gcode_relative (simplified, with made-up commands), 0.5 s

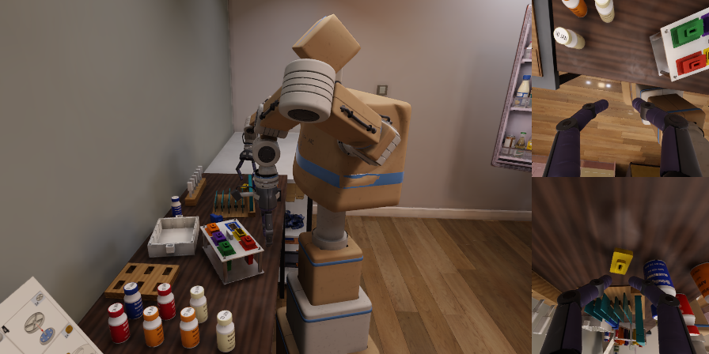R 207 -659 53, 22 42 -88, -93 36 -6, 24, tips 0 -20 146, 0 20 147. L 278 234 221, -1 0 -100, -9 -100 0, 34, tips 0 26 146, 0 -25 146. Base. Camera 438 1014 683, -19 -92 -35, -98 20 -1

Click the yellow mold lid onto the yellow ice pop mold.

T1 G91 G1 X-1.0 Y0.7 Z-9.4 A0.3 B-0.1 C-0.4 S23.7
T2 G91 G1 X0.0 Y0.0 Z0.0 A0.0 B0.0 C0.0 S34.8
